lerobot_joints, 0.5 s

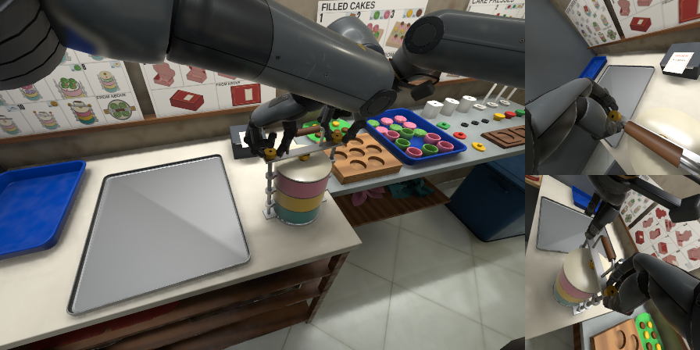R joints 103 95 -90 114 127 -55 -27, 542 -234 226, 2 1 -100, 51 86 2, 19, tips 16 28 123, 25 64 125, 6 65 125, -14 43 56. L joints 134 19 -103 86 119 -99 147, 507 -75 226, -1 1 -100, -36 -93 0, 19, tips 17 -29 123, 25 -65 124, 6 -65 124, -13 -40 64. Torso joints 572. Base. Head -7 43. Camera 132 -10 512, 72 -9 -69, -12 -99 0
{"right_j1.pos": 103.3, "right_j2.pos": 95.3, "right_j3.pos": -90.0, "right_j4.pos": 113.7, "right_j5.pos": 127.2, "right_j6.pos": -55.2, "right_j7.pos": -27.0, "right_grip.pos": 20, "right_thumb_x.pos": 16.5, "right_thumb_y.pos": 28.5, "right_thumb_z.pos": 123.5, "right_index_x.pos": 25.0, "right_index_y.pos": 63.6, "right_index_z.pos": 124.6, "right_middle_x.pos": 5.6, "right_middle_y.pos": 64.7, "right_middle_z.pos": 124.6, "right_ring_x.pos": -13.5, "right_ring_y.pos": 42.6, "right_ring_z.pos": 56.4, "left_j1.pos": 133.8, "left_j2.pos": 18.8, "left_j3.pos": -103.2, "left_j4.pos": 86.0, "left_j5.pos": 118.8, "left_j6.pos": -99.1, "left_j7.pos": 146.9, "left_grip.pos": 20, "left_thumb_x.pos": 17.2, "left_thumb_y.pos": -29.4, "left_thumb_z.pos": 123.0, "left_index_x.pos": 25.1, "left_index_y.pos": -64.6, "left_index_z.pos": 123.9, "left_middle_x.pos": 5.6, "left_middle_y.pos": -65.3, "left_middle_z.pos": 124.1, "left_ring_x.pos": -13.2, "left_ring_y.pos": -40.3, "left_ring_z.pos": 64.3, "t1.pos": 572.4, "forward.pos": 0.0, "left.pos": 0.0, "turn_left.pos": 0.0, "pan.pos": -7.0, "tilt.pos": 43.5}

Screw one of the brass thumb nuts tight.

{"right_j1.pos": 105.4, "right_j2.pos": 97.9, "right_j3.pos": -92.9, "right_j4.pos": 121.8, "right_j5.pos": 109.3, "right_j6.pos": -50.6, "right_j7.pos": 3.2, "right_grip.pos": 4, "right_thumb_x.pos": 17.3, "right_thumb_y.pos": 40.3, "right_thumb_z.pos": 120.3, "right_index_x.pos": 25.0, "right_index_y.pos": 58.2, "right_index_z.pos": 123.5, "right_middle_x.pos": 5.6, "right_middle_y.pos": 57.4, "right_middle_z.pos": 121.5, "right_ring_x.pos": -13.4, "right_ring_y.pos": 42.2, "right_ring_z.pos": 56.8, "left_j1.pos": 134.4, "left_j2.pos": 32.6, "left_j3.pos": -103.1, "left_j4.pos": 107.5, "left_j5.pos": 99.5, "left_j6.pos": -80.1, "left_j7.pos": 122.8, "left_grip.pos": 4, "left_thumb_x.pos": 18.1, "left_thumb_y.pos": -46.5, "left_thumb_z.pos": 117.5, "left_index_x.pos": 25.1, "left_index_y.pos": -58.0, "left_index_z.pos": 121.9, "left_middle_x.pos": 5.6, "left_middle_y.pos": -57.9, "left_middle_z.pos": 121.1, "left_ring_x.pos": -13.2, "left_ring_y.pos": -40.3, "left_ring_z.pos": 59.5, "t1.pos": 571.4, "forward.pos": 0.0, "left.pos": 0.0, "turn_left.pos": 0.0, "pan.pos": -7.0, "tilt.pos": 43.5}
